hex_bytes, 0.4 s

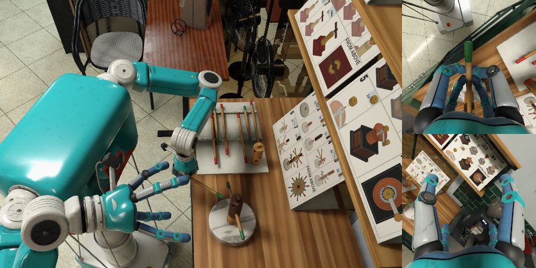R -37 564 282, 92 24 31, 30 8 -95, 126, tips 0 -73 123, 72 0 123, 0 72 123, -72 0 123. L -30 1058 629, 1 100 1, -20 -1 98, 13, tips 0 13 122, 14 0 122, 0 -14 122, -13 0 122. Base. Camera 2054, 2 79 61, 100 -2 0

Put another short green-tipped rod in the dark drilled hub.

8008008008008008000008008008008008008008008008008008008007AF7B88317FD80081CFFF800800800800800800800800800800800800800800800
